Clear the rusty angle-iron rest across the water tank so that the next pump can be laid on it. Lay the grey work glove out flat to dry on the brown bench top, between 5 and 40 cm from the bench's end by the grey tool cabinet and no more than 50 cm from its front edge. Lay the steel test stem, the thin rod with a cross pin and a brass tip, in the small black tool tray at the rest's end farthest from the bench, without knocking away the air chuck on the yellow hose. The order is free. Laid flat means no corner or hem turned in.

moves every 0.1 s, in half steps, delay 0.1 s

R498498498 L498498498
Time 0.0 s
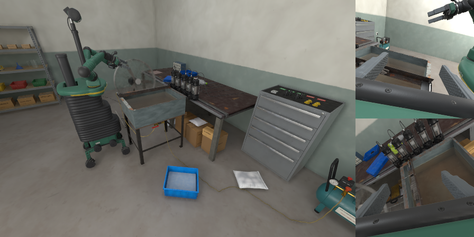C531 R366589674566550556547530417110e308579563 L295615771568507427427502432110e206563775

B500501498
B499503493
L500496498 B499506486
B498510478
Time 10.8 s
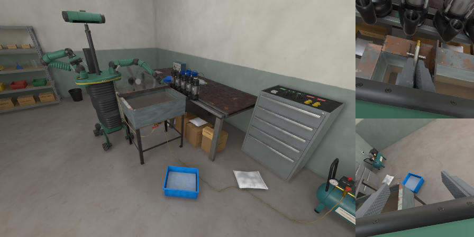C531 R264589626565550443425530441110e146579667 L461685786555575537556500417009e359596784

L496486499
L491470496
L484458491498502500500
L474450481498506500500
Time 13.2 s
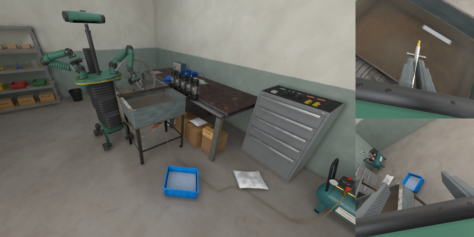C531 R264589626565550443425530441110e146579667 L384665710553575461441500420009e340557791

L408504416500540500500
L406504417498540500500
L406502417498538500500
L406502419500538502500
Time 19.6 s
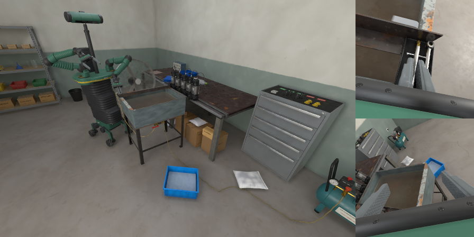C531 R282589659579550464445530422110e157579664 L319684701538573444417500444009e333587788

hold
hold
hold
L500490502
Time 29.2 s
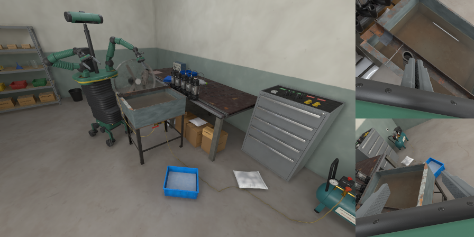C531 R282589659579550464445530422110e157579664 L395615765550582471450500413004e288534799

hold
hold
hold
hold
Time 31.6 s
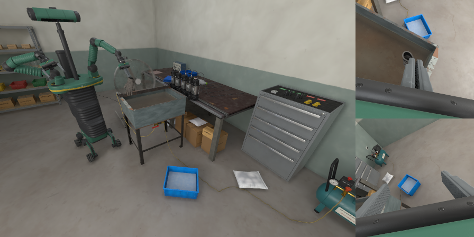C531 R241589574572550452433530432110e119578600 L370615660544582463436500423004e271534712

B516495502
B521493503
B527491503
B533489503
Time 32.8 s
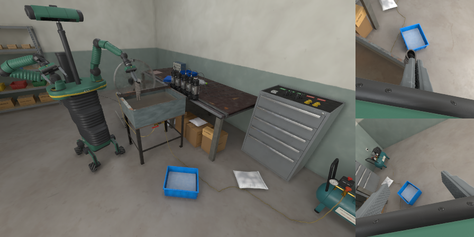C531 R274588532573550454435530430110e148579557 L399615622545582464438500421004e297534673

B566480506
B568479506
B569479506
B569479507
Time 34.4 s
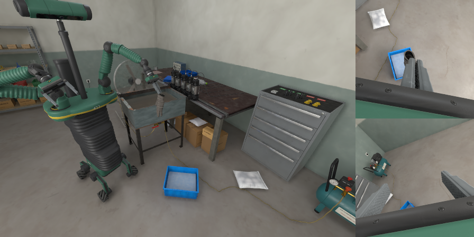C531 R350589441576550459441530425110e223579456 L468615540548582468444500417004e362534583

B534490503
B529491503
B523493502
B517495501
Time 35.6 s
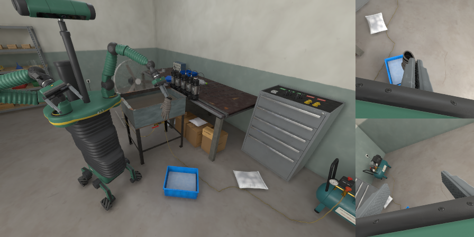C531 R367588423577550460442530424110e241579434 L484615523548582468445500416004e379534563

B534489503
B539488503
B543487504
B548486504
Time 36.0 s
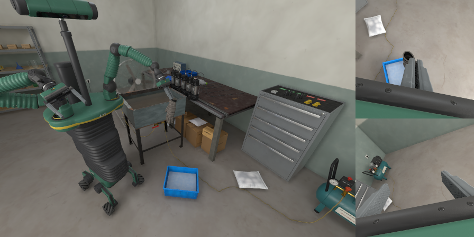C531 R378588410578550461443530424110e252579421 L495615512549582469446500416004e388534551

B552484504
B556483505
B559482505
B562481505
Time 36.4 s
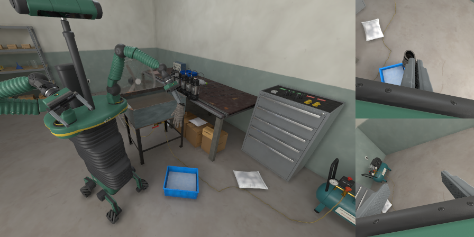C531 R396588392578550462444530423110e269579402 L511615496549582470447500415004e403534534

B565480506
B567480506
B568480506
B569479506
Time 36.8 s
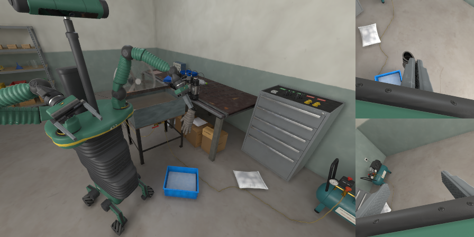C531 R417589370579550464445530422110e290579379 L531615475550582471449500414004e422534513

L498498502500498500500 B569479506
B569479506
B569479506
B568479506
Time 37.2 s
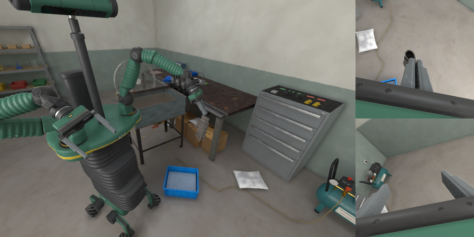C531 R441589347579550465446530421110e313579354 L552615455550582472451500413004e442534490

L498496502 B566480505
B564481505
B561481505
B559482505
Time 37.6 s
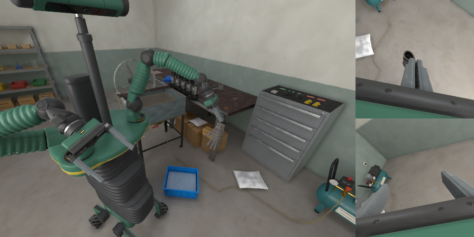C531 R463589326580550467448530420110e335579330 L572615435551582473452500412004e462534469

B556483505
B552484505
B547485504
B543487504
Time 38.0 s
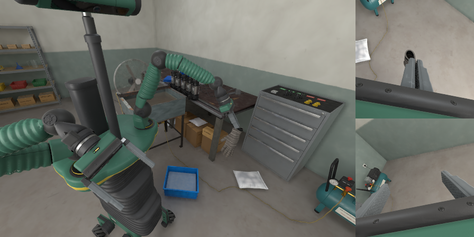C531 R482589308580550468449530419110e354579310 L590615419551582474454500411004e480534451

B538489503
B533490503
B528491503
B523493502
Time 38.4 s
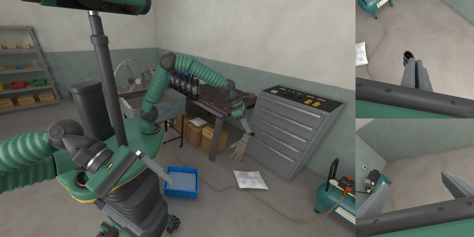C531 R495589297581550469450530419110e368579297 L601615409551582474455500411004e492534439

B517495501
B511497501
B505498500
B503500500
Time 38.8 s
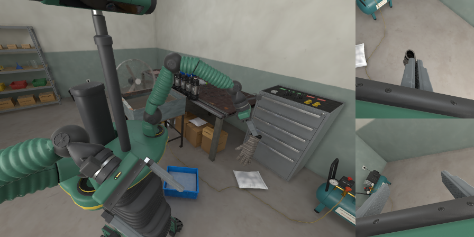C531 R500589292581550469450530419110e374579291 L606615405551582474455500411004e497534433

B505502501
B511504502
B517505503
B522507504
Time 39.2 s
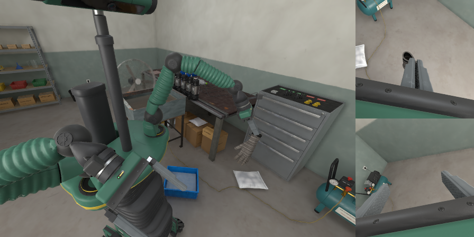C531 R503588292581550469451530418110e378579290 L609615405552582474455500410004e500534432

B527508506
B533510507
B538511507
B542512507
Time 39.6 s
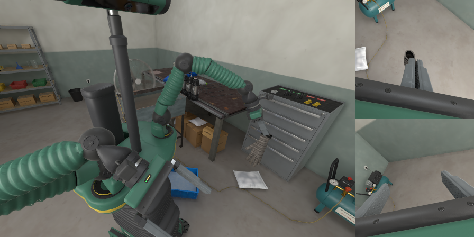C531 R519588291582550471452530418110e392579286 L622615406552582475457500410004e512534431

B546514508
B550515510
B554516510
B557517511
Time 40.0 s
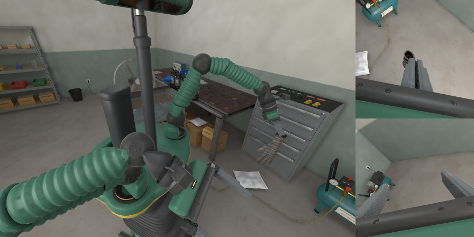C531 R543589289582550473454530416110e415579281 L644615406553582477459500409004e532534429

B560519511
B563519512
B565520512
B567520512
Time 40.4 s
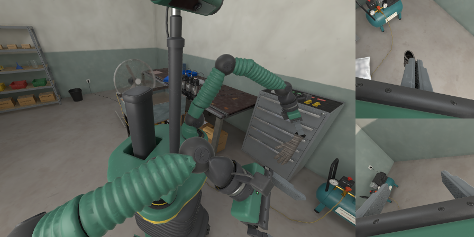C531 R575589288583550476457530415110e446579276 L671615409553582479463500407004e557534427

B569521513
B569521513
B569521513
B570521513
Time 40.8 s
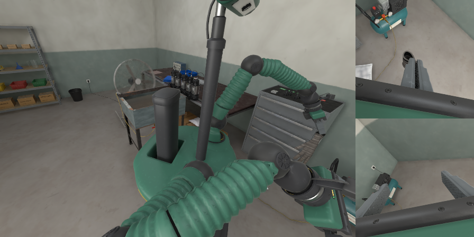C531 R610589287584550479460530413110e482579271 L702615412554582481466500406004e587534426

B570521513
B569521513
B567521513
B566520512
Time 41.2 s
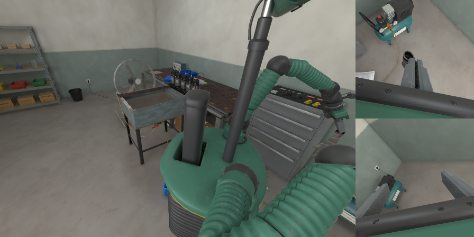C531 R646589289585550482464530412110e518579267 L733615417555582483470500405004e617534427

B564519512
B561519512
B558518511
B555517510
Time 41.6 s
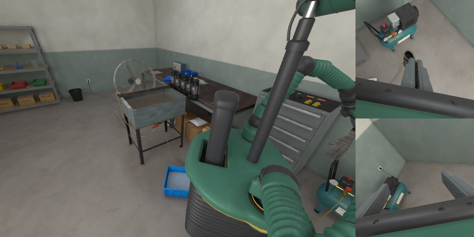C531 R679589291585550486467530410110e552579265 L760615423555582485474500404004e645534428

B552515509
B548514509
B543513508
B539512507
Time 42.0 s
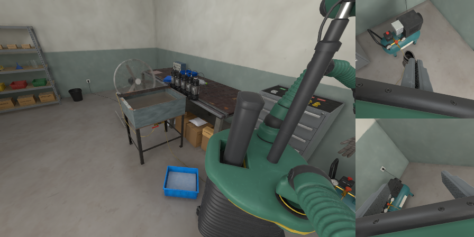C531 R705589294586550488470530409110e580579264 L782615428556582487476500403004e668534430

B535510507
B529509506
B524507504
B519506503
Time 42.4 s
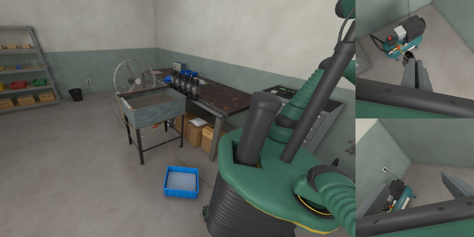C531 R721589297586550490471530409110e598579264 L797616432556582488478500402004e683534432

B514504503
B508502502
hold
hold
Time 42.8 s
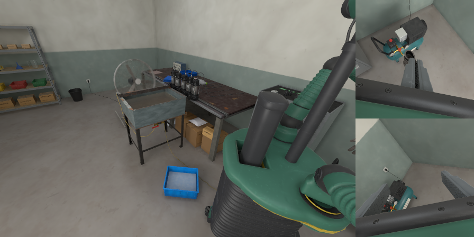C531 R728589298586550490472530409110e606579264 L802616433556582488479500402004e689534432

hold
hold
hold
hold
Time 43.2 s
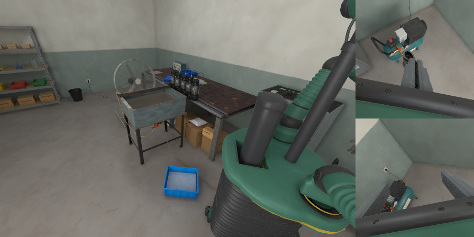C531 R727589297586550490472530409110e606579264 L801615433556582488479500402004e689534432

hold
hold
hold
hold
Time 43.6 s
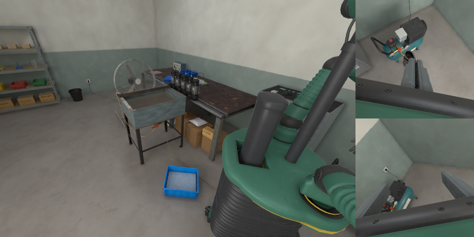C531 R727589297586550490472530409110e606579264 L801615433556582488479500402004e689534432

hold
hold
hold
B500501500
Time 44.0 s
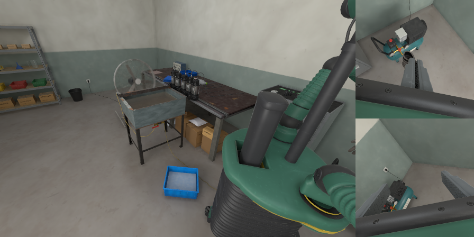C531 R727589297586550490472530409110e606579264 L801615433556582488479500402004e689534432

B499507500
B497517501
B495529501
B493539502
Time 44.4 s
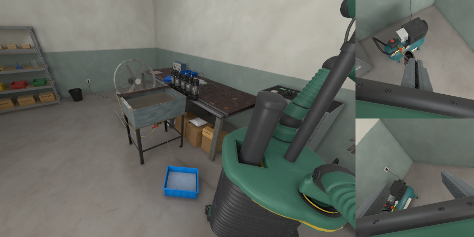C531 R727589300586550491472531409110e607579267 L801615436556582489479501402004e689534436

B492547502
B490554502
B489559502
B489562503
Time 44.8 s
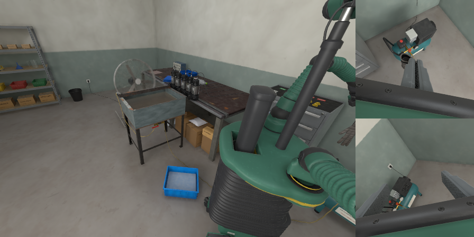C531 R729589325586550491473530408110e609578287 L802615462556582488480500402004e691534457

B489564503
B488564503
B488562503
B490558502
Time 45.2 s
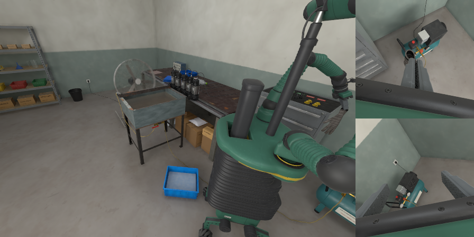C531 R731589355586550492474530408110e611579315 L803615492556582489481500402004e691534486

B491552502
B492545502
B493536502
B495526501
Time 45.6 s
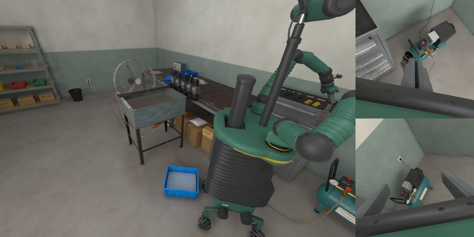C531 R733588379586550492474529408110e612579339 L804616516556582489481500402004e692534509

B497515501
hold
hold
hold
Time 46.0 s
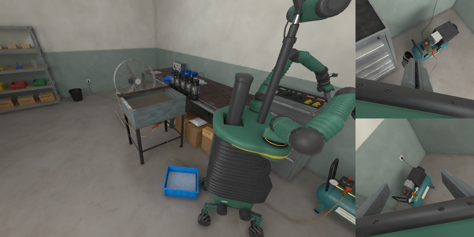C531 R733588384586550492474530408110e612580346 L804615521557582489481500402004e691534517

hold
hold
hold
hold
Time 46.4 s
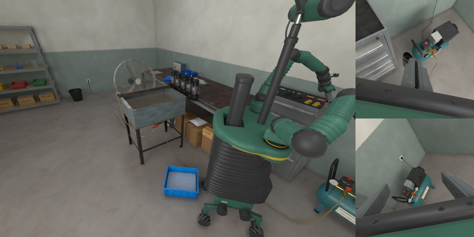C531 R733589383586550492475530408110e613579346 L803615520557582490481500402004e692534517

hold
hold
hold
hold
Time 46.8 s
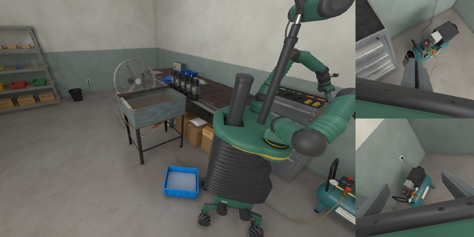C531 R733589383586550492475530408110e613579346 L804615521557582489481500402004e692534517

hold
L494500509500498500500
L487502519500496500500
L480504531500492500500
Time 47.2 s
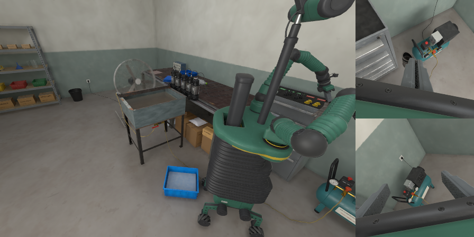C531 R733589383586550492475530408110e613579346 L803616521557582490482500402004e692534517

L471506540500490500500
L464508554500488500500
L458512566500484500500
L450516577500480500500
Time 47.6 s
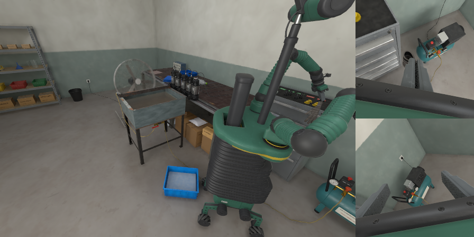C531 R733589383586550492475530408110e613579346 L797618531557582494490500401004e688533518

L442518587500478500500
L437520594500478500500
L436522596500476500500
L436522598500476500500
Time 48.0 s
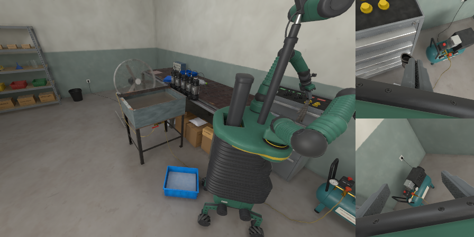C531 R733589383586550492475530408110e613579346 L785622549558581503505500400004e683531519

L434522599502476500500
L434522599502476500500
L434522597500476500500
L434522597500476500500
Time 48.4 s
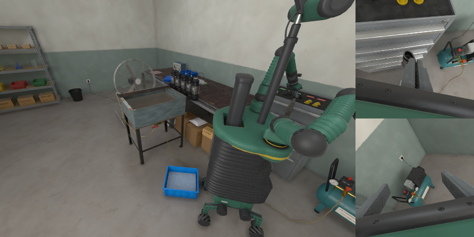C531 R733589383586550492475530408110e613579346 L772627569557581513522500403004e679531521

L434522599500476500500
L436522598500476500500
L438520600502476500500
L438520600502478500500
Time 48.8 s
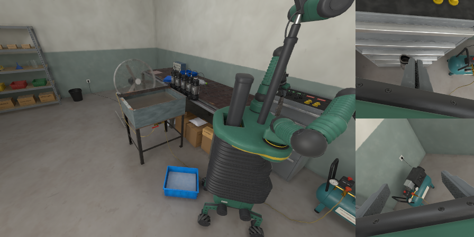C531 R733589383586550492475530408110e613579346 L759632590554581522539500408004e680532526

L440520600502478500500
L443518603502480500500e502516551
L447516604502480500500
L449516604502482500500
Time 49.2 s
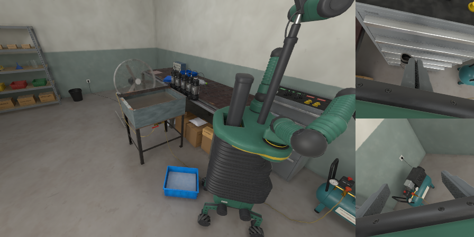C531 R733589383586550492475530408110e613579346 L747637612550581531552500414004e681535535

L451516604502482498500
L452516606502482498500
L452516606502482498500
L452516606502482500500
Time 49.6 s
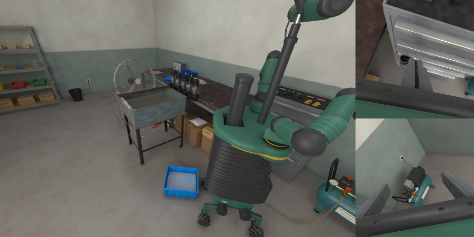C531 R733589383586550492475530408110e613579346 L737641634547581537562500421004e682540547

L452516606502482500500
L452514606504482499500
L454514605504484497500
L454514605504484497500
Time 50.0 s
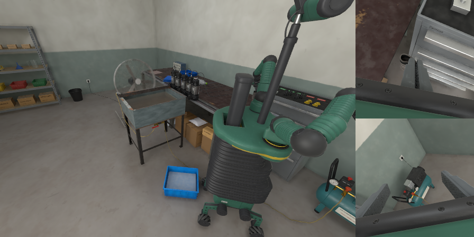C531 R733588383586550492475530408110e613579346 L727645656542580542571500429004e684550560

L452514606504482499500
L453514603504482499500
L456512596504484497500
L460510587504486497500
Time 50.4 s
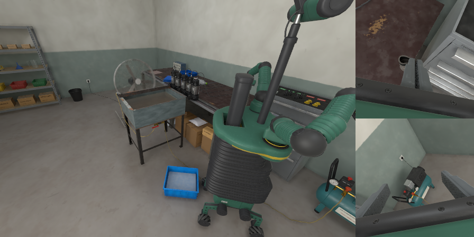C531 R733588384586550492475530408110e613579346 L717650678537580547578500438004e685564572

L466508576504486499500
L472504563502488500500
L479502549502492500500
L487500535504494499500
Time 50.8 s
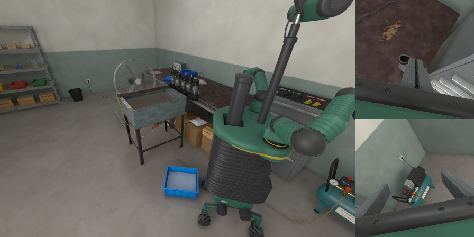C531 R733588384586550492475530408110e613579346 L710652693533580550583500445004e682581581

L492500522
L494496509502498498500
hold
hold
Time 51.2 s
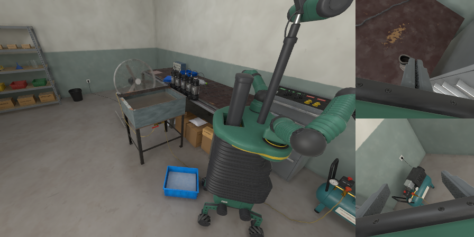C531 R733588384586550492475530408110e613579346 L709653698533579552584500446004e679591585

L500496498
hold
hold
hold
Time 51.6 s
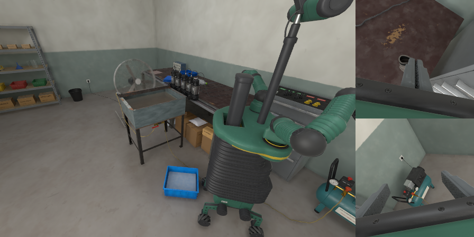C531 R733588383586550492475530408110e613579346 L709653698533579552584500446004e679591585

hold
L499496496
L499496494
hold
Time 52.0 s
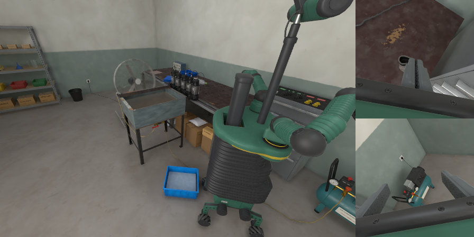C531 R733588384586550492475530408110e613579346 L709653698533579552584500446004e679591585

L501494496
hold
hold
hold
